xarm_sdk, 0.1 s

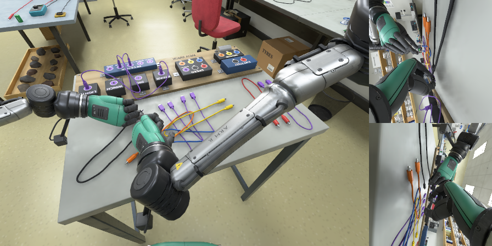R 419 54 53, 73 -38 -57, 49 87 5, 13, tips 15 27 124, 15 67 125, 6 43 74, -10 40 66, -21 39 60. L 514 147 24, 70 -45 -55, 52 85 -4, 0, tips 15 -38 123, 16 -59 125, 6 -45 62, -10 -43 56, -22 -42 51. Base. Head 0 40. Camera 162 0 400, 64 0 -77, 0 -100 0
right.set_servo_cartesian([419.3, 53.6, 52.7, 175.2, 55.4, 147.0])
right.set_gripper_position(112)
right.move_thumb(14.6, 27.3, 124.4)
right.move_index(15.1, 67.0, 125.1)
right.move_middle(6.1, 43.0, 74.3)
right.move_ring(-9.7, 40.4, 66.2)
right.move_little(-21.4, 38.9, 59.9)
left.set_servo_cartesian([514.0, 147.3, 24.4, -176.1, 56.2, 151.7])
left.set_gripper_position(0)
left.move_thumb(15.2, -37.6, 123.0)
left.move_index(15.9, -58.7, 124.6)
left.move_middle(6.3, -44.7, 62.3)
left.move_ring(-10.2, -42.6, 56.0)
left.move_little(-21.8, -41.8, 51.0)
base.move(0.0, 0.0, 0.0)
head.move(0.0, 39.9)

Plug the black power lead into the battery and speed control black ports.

right.set_servo_cartesian([433.8, 70.1, 53.0, 175.2, 55.4, 147.0])
right.set_gripper_position(111)
right.move_thumb(14.6, 26.7, 124.4)
right.move_index(14.9, 66.6, 125.0)
right.move_middle(6.0, 43.2, 74.7)
right.move_ring(-9.7, 40.4, 65.9)
right.move_little(-21.2, 38.9, 60.0)
left.set_servo_cartesian([526.2, 169.0, 38.9, -176.2, 56.2, 151.6])
left.move_thumb(15.2, -41.6, 121.5)
left.move_index(16.6, -53.8, 123.1)
left.move_middle(6.3, -44.8, 62.4)
left.move_ring(-10.2, -43.6, 55.6)
left.move_little(-21.3, -41.7, 50.9)
base.move(-0.1, 0.0, 0.0)
head.move(0.2, 39.8)
